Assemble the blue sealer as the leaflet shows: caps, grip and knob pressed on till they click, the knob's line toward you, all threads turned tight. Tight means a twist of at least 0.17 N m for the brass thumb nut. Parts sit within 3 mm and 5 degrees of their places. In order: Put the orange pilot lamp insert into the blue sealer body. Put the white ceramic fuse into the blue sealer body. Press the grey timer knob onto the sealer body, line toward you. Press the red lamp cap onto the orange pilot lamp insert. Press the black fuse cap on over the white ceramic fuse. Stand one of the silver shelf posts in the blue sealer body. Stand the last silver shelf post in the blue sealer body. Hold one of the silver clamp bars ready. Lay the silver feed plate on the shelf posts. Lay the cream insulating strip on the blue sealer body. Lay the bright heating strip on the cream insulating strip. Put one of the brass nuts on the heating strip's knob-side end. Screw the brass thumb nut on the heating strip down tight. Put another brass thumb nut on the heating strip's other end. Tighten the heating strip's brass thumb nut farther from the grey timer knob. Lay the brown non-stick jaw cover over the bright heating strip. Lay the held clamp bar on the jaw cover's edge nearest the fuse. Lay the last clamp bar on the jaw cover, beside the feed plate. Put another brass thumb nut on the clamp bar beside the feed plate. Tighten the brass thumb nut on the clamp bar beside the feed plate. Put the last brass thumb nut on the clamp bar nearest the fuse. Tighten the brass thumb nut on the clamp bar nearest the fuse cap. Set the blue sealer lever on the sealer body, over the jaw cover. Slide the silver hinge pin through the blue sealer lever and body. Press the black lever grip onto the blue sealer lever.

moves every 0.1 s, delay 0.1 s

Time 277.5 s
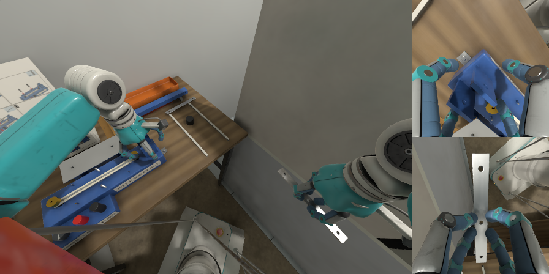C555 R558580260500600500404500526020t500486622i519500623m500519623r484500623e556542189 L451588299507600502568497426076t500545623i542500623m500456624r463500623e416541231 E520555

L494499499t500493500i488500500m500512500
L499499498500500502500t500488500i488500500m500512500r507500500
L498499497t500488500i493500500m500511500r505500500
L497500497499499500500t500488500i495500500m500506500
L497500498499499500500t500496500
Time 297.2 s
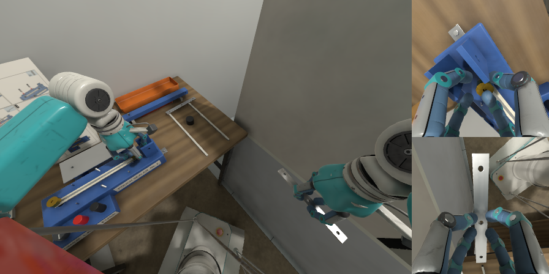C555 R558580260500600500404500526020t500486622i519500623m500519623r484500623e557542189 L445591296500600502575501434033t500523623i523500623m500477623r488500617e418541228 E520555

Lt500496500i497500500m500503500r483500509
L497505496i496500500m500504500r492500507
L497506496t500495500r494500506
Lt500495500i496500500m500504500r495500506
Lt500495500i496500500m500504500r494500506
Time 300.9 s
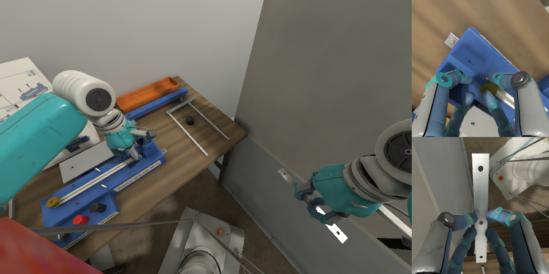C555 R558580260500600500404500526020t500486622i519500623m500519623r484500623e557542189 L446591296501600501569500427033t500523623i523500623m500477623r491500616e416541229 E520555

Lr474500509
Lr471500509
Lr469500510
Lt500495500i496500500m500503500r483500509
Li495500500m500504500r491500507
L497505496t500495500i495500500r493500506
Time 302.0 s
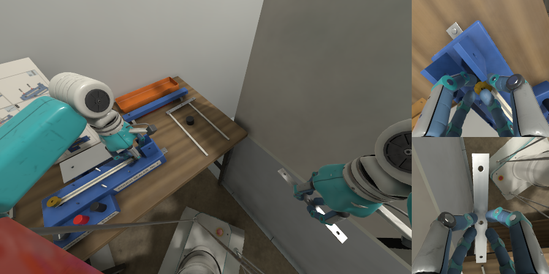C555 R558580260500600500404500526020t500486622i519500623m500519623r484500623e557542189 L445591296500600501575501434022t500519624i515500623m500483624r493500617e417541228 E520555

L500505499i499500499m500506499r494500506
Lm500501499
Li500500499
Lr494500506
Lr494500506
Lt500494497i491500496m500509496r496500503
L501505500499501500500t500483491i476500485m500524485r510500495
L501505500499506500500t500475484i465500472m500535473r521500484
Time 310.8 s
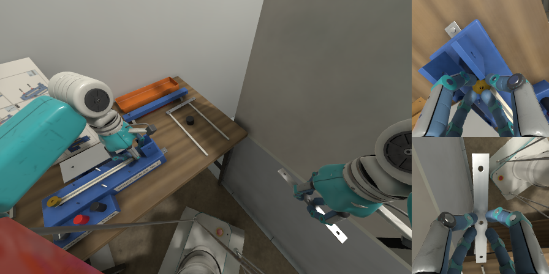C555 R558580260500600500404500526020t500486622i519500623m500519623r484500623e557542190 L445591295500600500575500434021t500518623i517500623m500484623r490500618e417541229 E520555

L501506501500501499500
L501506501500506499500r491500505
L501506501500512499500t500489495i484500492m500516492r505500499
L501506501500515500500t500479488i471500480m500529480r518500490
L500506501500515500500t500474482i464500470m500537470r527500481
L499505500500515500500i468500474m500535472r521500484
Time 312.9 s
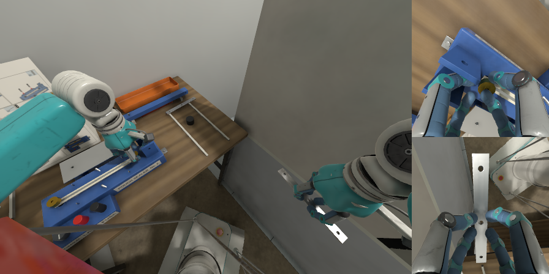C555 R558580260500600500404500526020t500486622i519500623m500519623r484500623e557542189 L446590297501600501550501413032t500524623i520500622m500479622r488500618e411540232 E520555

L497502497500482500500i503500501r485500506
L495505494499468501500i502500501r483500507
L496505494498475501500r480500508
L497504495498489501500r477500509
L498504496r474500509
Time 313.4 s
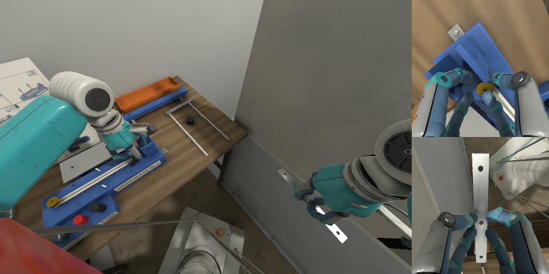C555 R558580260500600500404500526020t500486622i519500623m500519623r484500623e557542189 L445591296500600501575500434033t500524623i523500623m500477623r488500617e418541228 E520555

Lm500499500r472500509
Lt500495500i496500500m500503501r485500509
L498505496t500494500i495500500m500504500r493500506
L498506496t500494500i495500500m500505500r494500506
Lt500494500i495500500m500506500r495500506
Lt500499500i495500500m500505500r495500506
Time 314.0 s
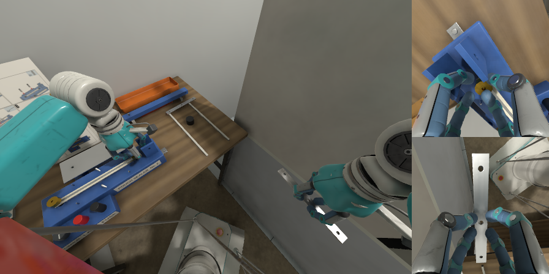C555 R558580260500600500404500526020t500486622i519500623m500519623r484500623e557542189 L445591296500600501575501434025t500519624i520500623m500480623r490500617e418541228 E520555

L500506499500500499500t500500499i494500500m500505500
L500506499i494500500m500506500r495500506
Li494500500
Li499500499m500500499r495500505
Lr496500505
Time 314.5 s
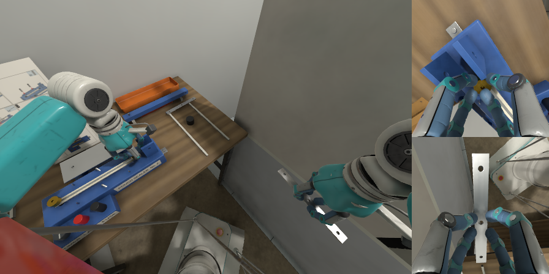C555 R558580260500600500404500526020t500486622i519500623m500519623r484500623e557542190 L445590296500600501575501434021t500519623i514500625m500485624r492500618e418541228 E520555

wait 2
Lr496500505
hold
L501506500500501500500
L501506500500506500500t500489495i484500492m500514493r504500499
L501506500499512499500t500479488i470500479m500528481r517500489
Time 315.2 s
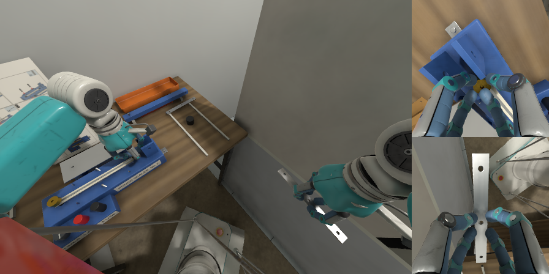C555 R558580260500600500404500526020t500486622i519500623m500519623r484500623e557542190 L445591296500600501574501433021t500519623i516500624m500485623r493500618e418541228 E520555

L501506500499515499500t500473482i462500468m500535471r526500479
L500505499499515500500t500477486i470500477m500530478r517500487
L499506497499515500500t500484491i475500482m500525483r509500494
L498506497500514500500t500483490i475500481m500526481r509500493
L498506498500509501500t500482489i474500480m500527480r511500492
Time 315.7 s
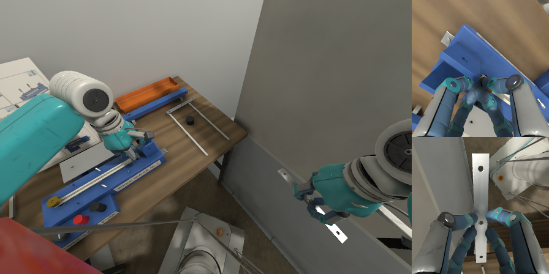C555 R558580260500600500404500526020t500486622i519500623m500519623r484500623e557542189 L445591296501600501554500416011t500513620i509500621m500489621r501500614e413540231 E520555

L498506498499504501500t500482488i473500478m500528479r512500491
Lt500481488i472500478m500529478r513500490
Lt500480487i471500476m500530477r513500489
hold
L499502500500500500500t500486492i480500485m500522485r505500496
L500498501t500499499i498500497m500503497r489500505
Lt500509502i513500502m500489502r477500509
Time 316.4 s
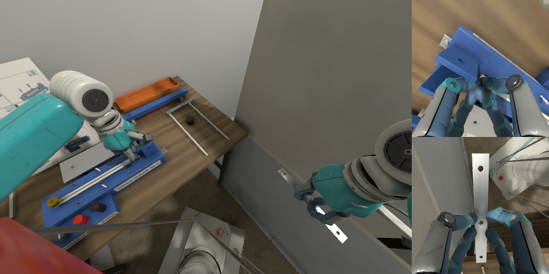C555 R558580260500600500404500526020t500486622i519500623m500519623r484500623e557542189 L445590296501600501550500413011t500513621i509500621m500489621r501500614e411540231 E520555

L501498501501501500500t500511503i516500503m500486503r477500509
Lt500511503m500487503
Li507500502r487500504
Lt500501500m500498500r488500503
Lr487500504
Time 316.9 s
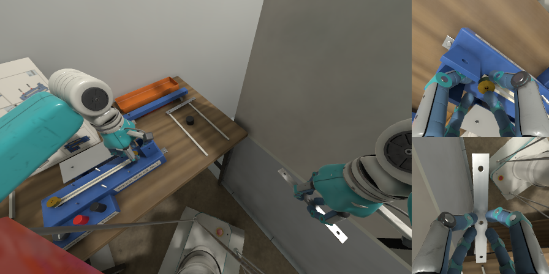C555 R558580260500600500404500526020t500486622i519500623m500519623r484500623e557542189 L446590296501600502549501413036t500525624i523500623m500476623r483500621e411540232 E520555

Lr487500504
L498501498499497500500t500499500r487500504
L497505497499481501500r486500504e509502493
L496508495499468501500
L497508494499475500500r486500505
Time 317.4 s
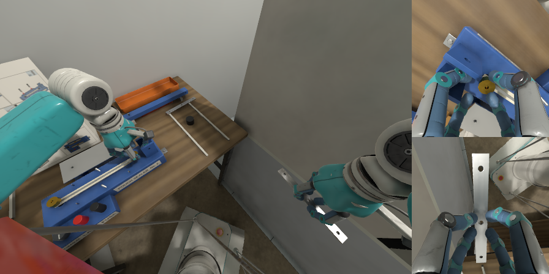C555 R558580260500600500404500526020t500486622i519500623m500519623r484500623e557542189 L445590297500600502564501423034t500524623i524500624m500476623r480500620e415541230 E520555

Lr483500507
L499506495499497500500r482500507
L499506496i499500499r481500508
Lr479500508
Lt500495500i494500499m500504500r489500507
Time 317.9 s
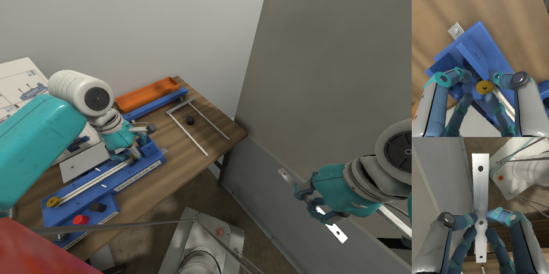C555 R558580260500600500404500526020t500486622i519500623m500519623r484500623e557542189 L445590296500600501574501433034t500524623i525500624m500476623r481500619e417541229 E520555

L499507496t500494500i495500500m500505500r491500504
L499508496t500494500i495500500r493500504
L500508497t500498500i495500500m500505500r492500504
Lt500499499i495500500m500505500
Li495500500m500505500
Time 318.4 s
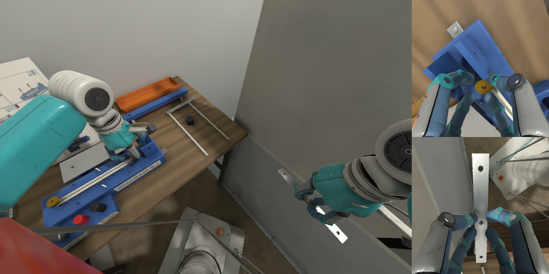C555 R558580260500600500404500526020t500486622i519500623m500519623r484500623e557542189 L445590296499600501575501434026t500520624i520500623m500481623r483500619e417541229 E520555

Li494500500m500505500
Li494500500m500505500
Li494500500m500505500
Li498500499m500502500r492500505
Lt500488494i483500489m500516490r506500499
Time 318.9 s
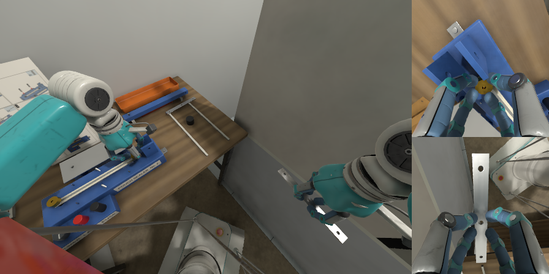C555 R558580260500600500404500526020t500486622i519500623m500519623r484500623e557542189 L445590296500600501575501434020t500520623i514500624m500487624r483500618e417541229 E520555

Lt500478488i470500478m500529478r520500491
Lt500472481i464500467m500536467r528500482
Lt500479487i472500478m500530476r519500489
L498506494499501500500t500482489m500528478r507500497
L498506494498506500500i474500479m500529477r501500502
L498506495498512500500t500481488i473500478m500530476
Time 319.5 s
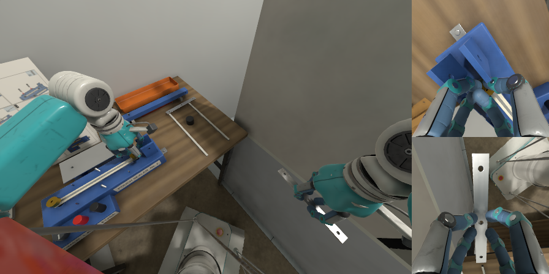C555 R558580260500600500404500526020t500486622i519500623m500519623r484500623e557542189 L445590297500600502575501434010t500514620i506500620m500491621r504500607e417541228 E520555

L498506494498515500500t500480487i473500476m500531474r501500501
L497506494498515501500t500479486i472500475m500531473r502500501
L497506494498515501500
L496506494498515501500t500478485i472500473m500532472r503500500
L496506495498510501500
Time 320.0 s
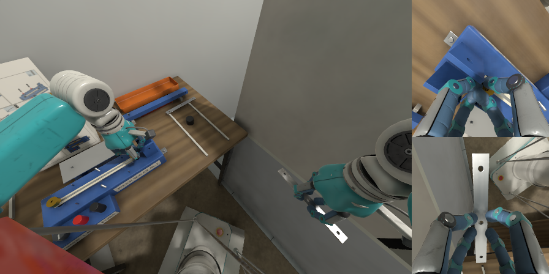C555 R558580260500600500404500526020t500486622i519500623m500519623r484500623e557542189 L446590296501600502555501416010t500514621i506500620m500491621r503500608e411540231 E520555

L495506495
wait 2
L498502498500500500500t500480487i475500478m500529476r500500502
L500498501t500491495i490500491m500514490r490500509
Lt500504501i510500501m500493500r478500514
L500498501t500509502i518500503m500485502r475500514
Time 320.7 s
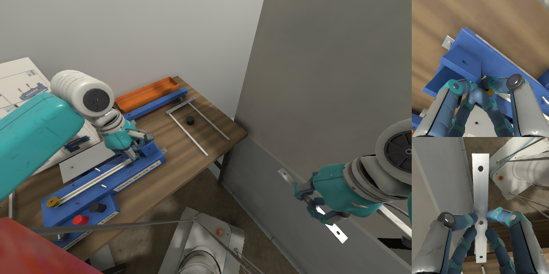C555 R558580260500600500404500526020t500486622i519500623m500519623r484500623e557542189 L446590297501600501550501414010t500514621i505500620m500491621r503500608e411540232 E520555

L500498501t500511503i516500503m500483503r477500512
Lt500510503m500489503
Lt500503501m500496501r490500504
Lt500499500r489500504
Lr488500504
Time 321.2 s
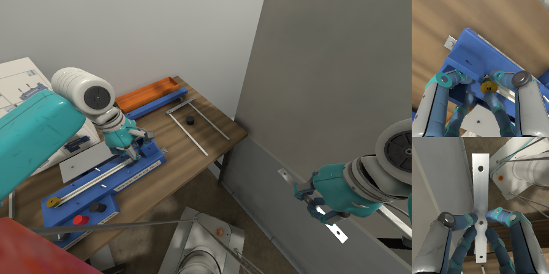C555 R558580260500600500404500526020t500486622i519500623m500519623r484500623e557542189 L446590297501600502550501413036t500525624i523500623m500476623r483500621e411540233 E520555

L499501498500497500500r487500504
L496504495499482500500r487500504
L494508492499468501500r487500504
L495508491498475501500r485500505
L499506493498490500500r482500507
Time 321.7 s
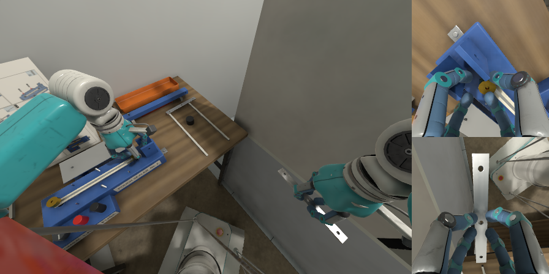C555 R558580260500600500404500526020t500486622i519500623m500519623r484500623e557542189 L445590296500600501574501432034t500524623i524500623m500476623r484500618e417541229 E520555

Lr479500508
Lr477500509
Lt500495500i496500500m500505500r487500508
L498506496i495500500r494500505
L499507496t500495500i495500500m500505500r497500505
Lt500495500i494500500m500506500r497500505
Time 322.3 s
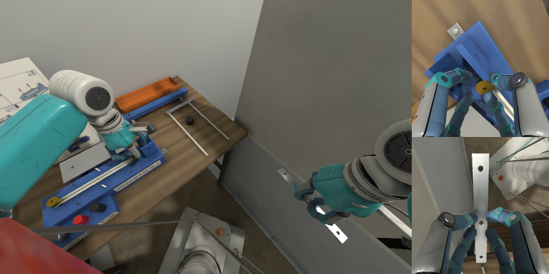C555 R558580260500600500404500526020t500486622i519500623m500519623r484500623e557542189 L445590296500600501574501433028t500520623i523500623m500479623r485500619e418541229 E520555

Lt500499500i494500500m500506500r496500505
Li494500500m500506500r497500505
Lt500500499i494500499m500506499
Li494500499m500502499
L501507499i499500499m500501499r497500504
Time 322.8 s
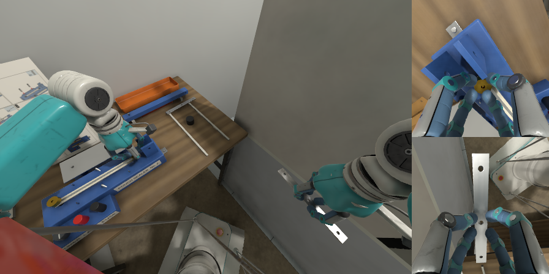C555 R558580260500600500404500526020t500486622i519500623m500519623r484500623e557542190 L445590296499600500575501434021t500520624i515500624m500486624r488500619e418541229 E520555

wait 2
Lr493500504
Lt500493497i490500496m500510495r500500501
hold
L501506499500501499500
L501506498500506499500
L501506498500511499500
L501506499500514499500
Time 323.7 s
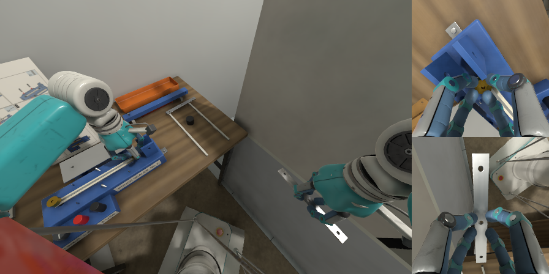C555 R558580260500600500404500526020t500486622i519500623m500519623r484500623e557542189 L445590296500600501573500431018t500519623i513500623m500487623r487500618e417541229 E520555

L500506499500516500500
L499507498499516500500
L499507498499514500500
L499506498499509500500
hold
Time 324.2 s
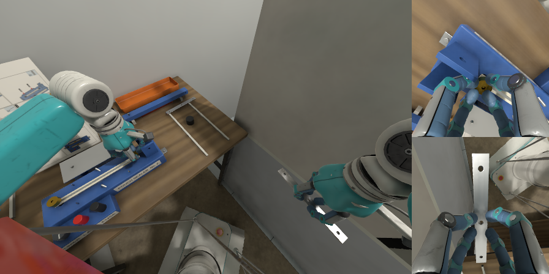C555 R558580260500600500404500526020t500486622i519500623m500519623r484500623e557542189 L445590296500600501551501414017t500518623i512500622m500488622r488500618e411540231 E520555

hold
L500502500500500500500t500496499i495500498m500505498
L500499501t500499499i498500499m500502499r500500501
L500498501t500501500i501500500m500499500r499500500
L500499501t500502500i503500500m500497500r498500499
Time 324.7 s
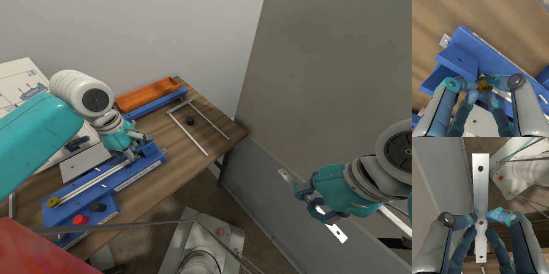C555 R558580260500600500404500526020t500486622i519500623m500519623r484500623e557542189 L445590296500600501550501413017t500519623i511500622m500489622r488500619e411540231 E520555

Lt500503500i505500501m500495501r496500500
Lt500504499i506500500m500494500r495500500
Lt500504500m500496500r498500500
Lt500501500i507500500m500493500r497500501
Li506500501m500494501r495500503
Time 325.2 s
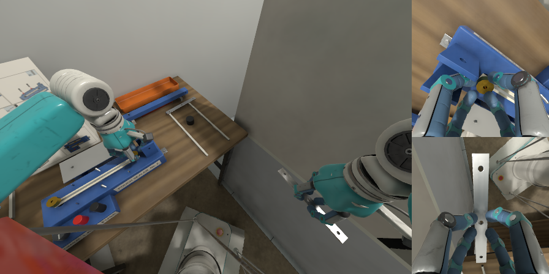C555 R558580260500600500404500526020t500486622i519500623m500519623r484500623e557542189 L445590296500600501550501413028t500524623i517500622m500483622r484500618e412540232 E520555

L500499499500497500500i505500501m500495501r494500504
L499503498500482500500m500497501r494500504e509501493
L498506496500469500500r493500503
L499506495499475499500r492500504
Lr489500505
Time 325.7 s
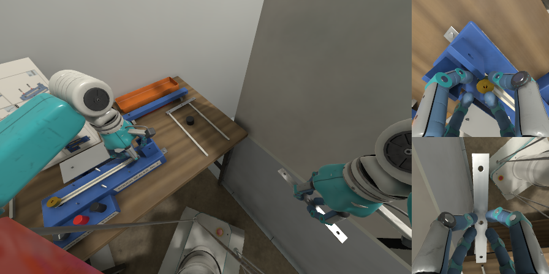C555 R558580260500600500404500526020t500486622i519500623m500519623r484500623e557542189 L445591296500600501572501431033t500523623i523500623m500477623r485500618e417541229 E520555

Li501500500r487500507
L500505498r486500507
Lt500497500i496500500m500504500r490500507
L500506498t500496500m500505500r494500505
Lt500496500i495500500r496500505
L501506498500499500500t500496500i495500500m500505500r496500505
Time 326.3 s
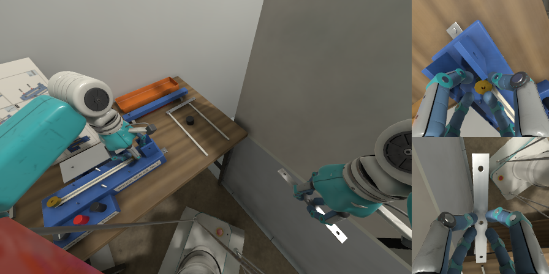C555 R558580260500600500404500526020t500486622i519500623m500519623r484500623e557542189 L445591296500600501575500433028t500521623i521500623m500479623r486500618e417541229 E520555

L501506499t500501500i495500500m500505500
Li495500500m500505500r496500505
Li495500500m500505500
Li499500500m500503500
Lm500500499r493500505
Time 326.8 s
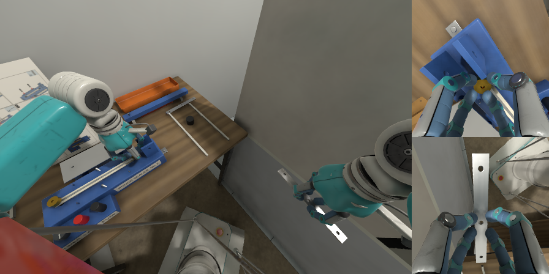C555 R558580260500600500404500526020t500486622i519500623m500519623r484500623e557542189 L444591296499600501575501434023t500521623i516500624m500485624r487500618e417541229 E520555

Lt500490496i483500491m500516491r505500499
Lt500479489i470500479m500529479r518500490
Lt500474483i463500468m500537469r528500481
Lt500480488i471500478m500530477r519500488
Lt500485491i476500481m500528479r507500496
L498505495499501500500t500484491i475500480m500528478r507500496
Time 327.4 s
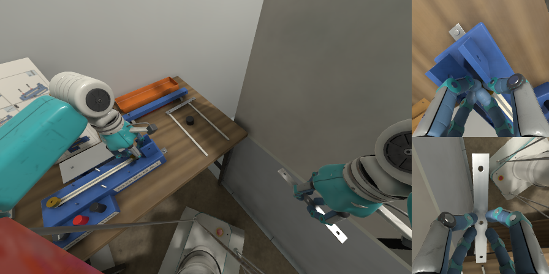C555 R558580260500600500404500526020t500486622i519500623m500519623r484500623e557542189 L445591296500600502575501434010t500514619i507500620m500490621r499500612e417541228 E520555

L498505495498506500500t500484490i474500479m500529477r509500494
L498505495498512500500t500483489i473500477m500530476r510500493
L498505495498515501500t500482489m500531475r511500492
L497505495499515501500t500481488i472500476m500531474r512500491
L497505495499511501500t500481487i472500475m500532473r513500490
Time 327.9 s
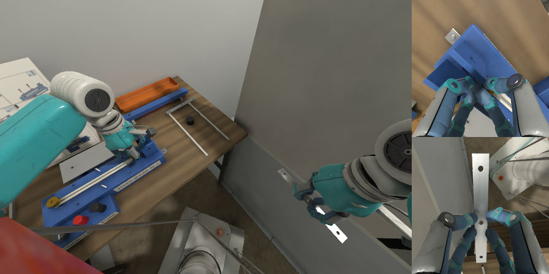C555 R558580260500600500404500526020t500486622i519500623m500519623r484500623e557542189 L446591296501600502561501421010t500514620i507500620m500491621r499500613e414541230 E520555

L496505495499508501500
L496505495498506501500
L496505495498506501500
L495505495499506501500
L495505495499505501500
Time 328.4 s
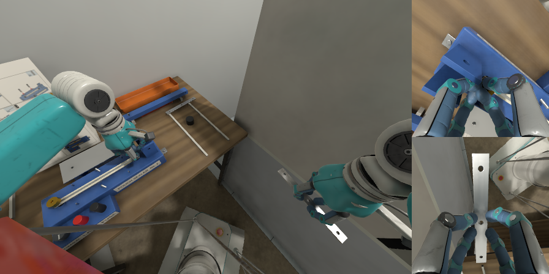C555 R558580260500600500404500526020t500486622i519500623m500519623r484500623e557542189 L446591296501600502552501415009t500514620i507500620m500491621r499500613e411540231 E520555

hold
L495505495498502501500
hold
hold
L498501498500500500500t500483489i475500479m500528477r510500493
L500498501t500493496i490500491m500514490r498500501
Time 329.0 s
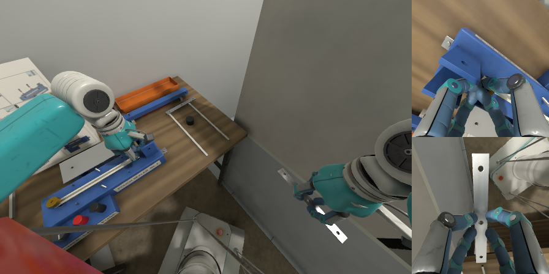C555 R558580260500600500404500526020t500486622i519500623m500519623r484500623e557542189 L446591296501600501550501414009t500514620i507500620m500491621r499500613e411540231 E520555

Lt500505502i509500501m500493500r483500508
L500498501t500510503i517500503m500485502r478500510
Lt500512504i517500505m500485503
Lt500510503m500490503r487500505
Lt500503501r488500505
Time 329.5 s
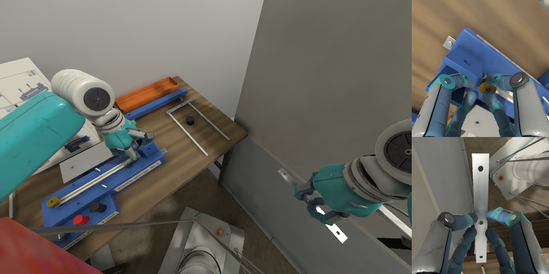C555 R558580260500600500404500526020t500486622i519500623m500519623r484500623e557542189 L446590297501600502550501414028t500522622i519500622m500481622r485500619e411540232 E520555

Lt500499500r487500505
L499501499500500500500i501500500r486500505
L498501498500497500500r484500505
L496504496499482500500r484500506
L494507493498469501500r483500506
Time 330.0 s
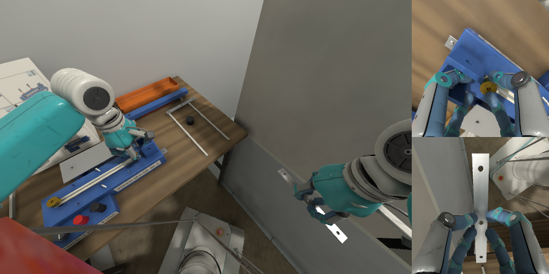C555 R558580260500600500404500526020t500486622i519500623m500519623r484500623e557542189 L446590297501600502554501416034t500524623i524500623m500477623r482500621e412540232 E520555

L495508492498475501500r482500506
L498507493r479500507
Lr476500508
Lr474500508
Lt500495500i495500500m500505500r487500507
